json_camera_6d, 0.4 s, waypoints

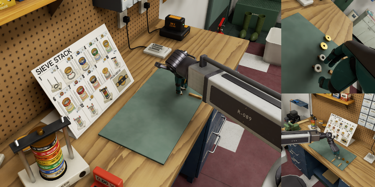R 179 -24 1183, 0 77 63, 53 -54 66, 34, tips 15 23 122, 23 72 123, 6 72 123, -9 31 78, -18 32 70. Base. Camera 794, 0 -77 -64
{"arm": {"position": [0.179, -0.024, 1.183], "rotation": [-0.848, -0.334, 0.412, 0.531, -0.537, 0.656], "gripper": 0.034, "thumb": [0.015, 0.023, 0.122], "index": [0.023, 0.072, 0.123], "middle": [0.006, 0.072, 0.123], "ring": [-0.009, 0.031, 0.078], "little": [-0.018, 0.032, 0.070]}, "base": [0.000, 0.000, 0.000]}

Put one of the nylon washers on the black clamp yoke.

{"arm": {"position": [0.173, -0.012, 1.213], "rotation": [-0.848, -0.338, 0.409, 0.531, -0.543, 0.651], "gripper": 0.033, "thumb": [0.015, 0.023, 0.122], "index": [0.023, 0.072, 0.123], "middle": [0.006, 0.072, 0.122], "ring": [-0.009, 0.031, 0.078], "little": [-0.017, 0.032, 0.070]}, "base": [0.000, 0.000, 0.000]}
